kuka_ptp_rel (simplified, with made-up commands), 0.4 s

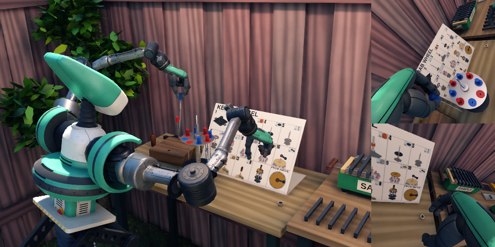R joints 111 84 -80 108 -103 75 -132, 541 -393 241, 5 16 -99, 94 -34 -1, 45, tips 15 17 124, 24 76 125, 7 77 125, -10 40 66, -21 39 60. L joints 147 30 -101 89 110 -70 32, 535 17 394, -1 -2 -100, -87 48 0, 7, tips 13 -38 124, 22 -57 126, 6 -62 127, -10 -40 66, -22 -39 59. Torso joints 168. Base. Camera -529 -1230 888, 61 70 -36, 74 -67 -5

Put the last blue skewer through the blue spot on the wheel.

R: PTP_REL {A1 0.20, A2 0.00, A3 0.16, A4 0.07, A5 0.07, A6 0.25, A7 0.00}
R: GRIP(44.5)
L: PTP_REL {A1 1.15, A2 -3.73, A3 0.75, A4 1.76, A5 0.03, A6 1.11, A7 5.29}
L: GRIP(0.0)
SET_torso({t1 -1.1})
